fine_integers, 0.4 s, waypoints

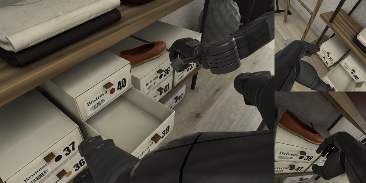R 473 -313 263, 13 -42 -90, 24 -86 44, 28, tips 15 25 124, 21 68 126, 4 68 125, -12 69 122, -28 71 109. L 590 162 548, 9 -81 -58, -94 -27 23, 96, tips 15 12 123, 21 -106 124, 4 -106 125, -13 -107 122, -28 -104 102. Camera 613 249 654, 0 -74 -67, -100 5 -6
47347,-31270,26299,26656,3726,996,2822,1514,2501,12415,2088,6829,12561,379,6817,12533,-1249,6860,12152,-2770,7069,10932,59023,16243,54764,19152,-12756,7639,9600,1503,1195,12310,2112,-10562,12425,398,-10616,12531,-1257,-10691,12154,-2815,-10435,10223

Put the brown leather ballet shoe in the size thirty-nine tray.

48894,-37256,27210,24380,6709,-1383,2816,1535,2539,12486,2086,6835,12559,381,6823,12530,-1247,6865,12149,-2767,7085,10933,59034,16255,54767,19153,-12761,7647,9600,1503,1195,12310,2112,-10562,12425,398,-10616,12531,-1257,-10691,12154,-2816,-10435,10223
